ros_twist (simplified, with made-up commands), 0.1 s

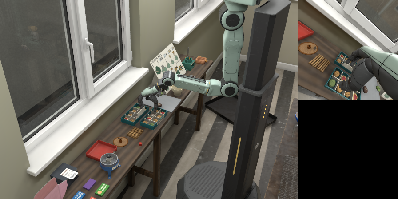R 453 198 140, 0 0 -100, 99 14 0, 70, tips 19 12 149, 31 101 150, 8 100 150, -13 49 79. Camera -584 1530 1321, 51 -66 -55, -79 -61 -1

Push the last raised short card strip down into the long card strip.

twist: {linear: {x: -0.007, y: 0.000, z: 0.009}, angular: {x: -0.01, y: -0.01, z: 0.06}}
gripper: {position: 0.069}
thumb: {thumb_x: 0.000, thumb_y: 0.000, thumb_z: 0.000}
index: {index_x: 0.000, index_y: 0.000, index_z: 0.000}
middle: {middle_x: 0.000, middle_y: 0.000, middle_z: 0.000}
ring: {ring_x: 0.000, ring_y: 0.000, ring_z: 0.000}
